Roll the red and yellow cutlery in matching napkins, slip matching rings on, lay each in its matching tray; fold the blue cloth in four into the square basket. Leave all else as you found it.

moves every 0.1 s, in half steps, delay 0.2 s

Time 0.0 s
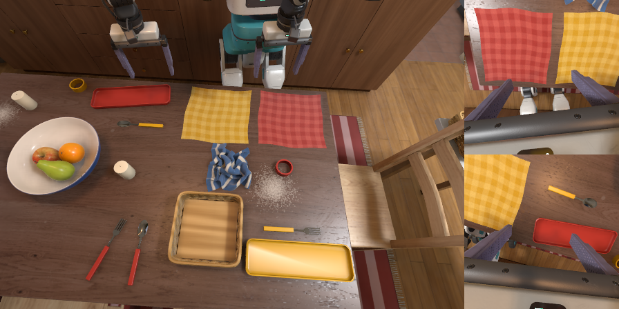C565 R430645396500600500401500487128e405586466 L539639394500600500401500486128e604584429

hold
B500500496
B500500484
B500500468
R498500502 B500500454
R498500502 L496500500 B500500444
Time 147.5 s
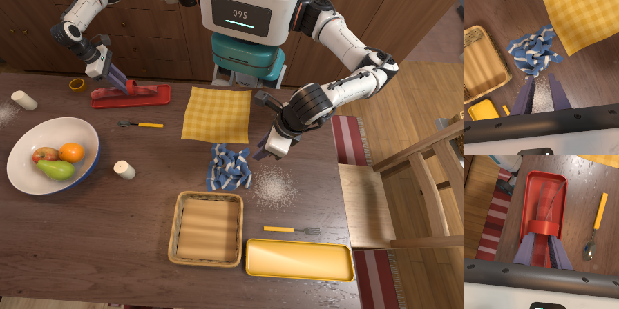C565 R396677405534594503508500400028e381619478 L522646321476597509536500593030e594603360

R504520500
R504516500
R502510500
R500504500
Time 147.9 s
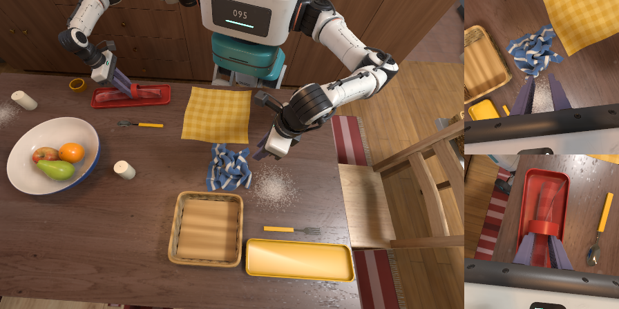C565 R398682406534594503509500400028e381620479 L522646321476597509537500593030e594603360

R500502500
hold
hold
hold
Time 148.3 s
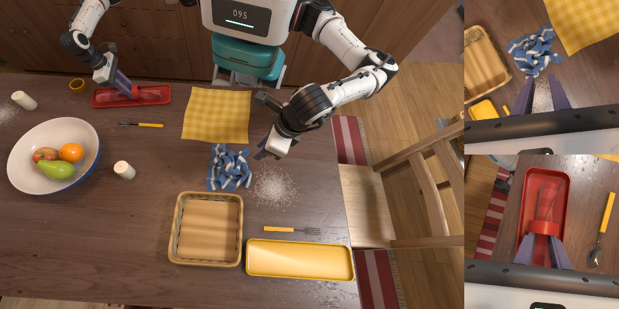C565 R398683406534594503509500400028e381620479 L522646321476597509536500593030e594603360

R500498500500500500494
hold
hold
hold
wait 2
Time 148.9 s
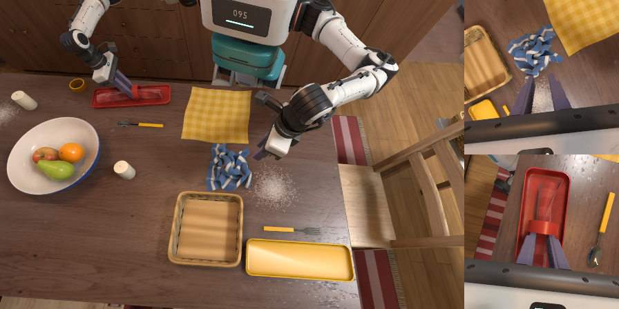C565 R398683406534594503509500400022e381620479 L522646321476597509536500593030e594603360

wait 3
R498500500
R494500500
R490500500
R488500500
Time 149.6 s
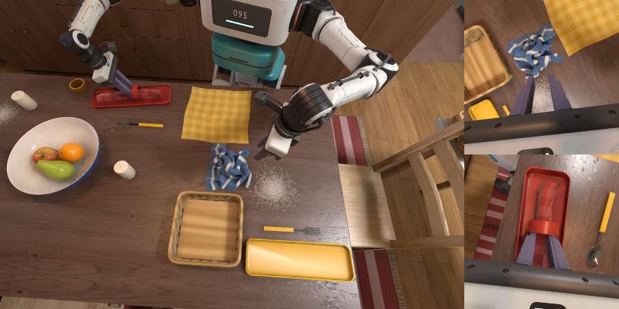C565 R398683406534594503509500400022e381620479 L522646321476597509536500593030e594603360

R490500500
R494500500
R496500498
hold
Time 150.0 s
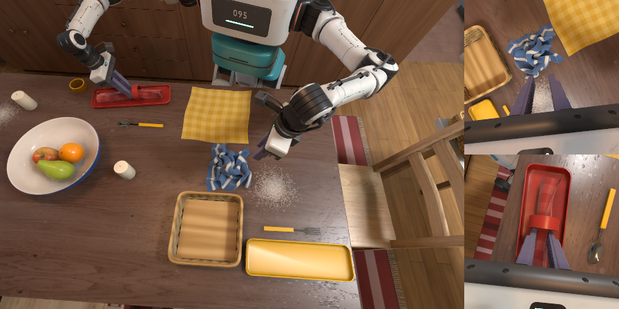C565 R396683405534594503508500400022e381620478 L522646321476597509536500593030e594603360

hold
hold
R500500500500500500524
hold
hold
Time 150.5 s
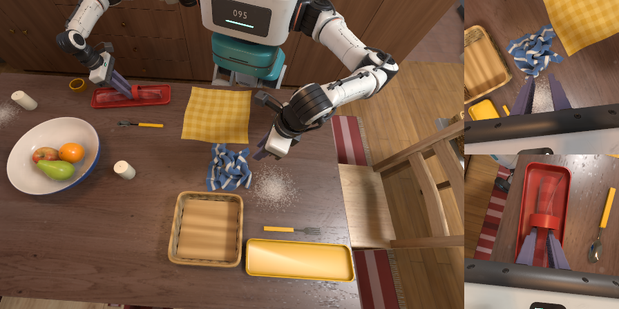C565 R395683405534594503509500400022e381620478 L522646321476597509536500593030e594603360

hold
hold
hold
hold
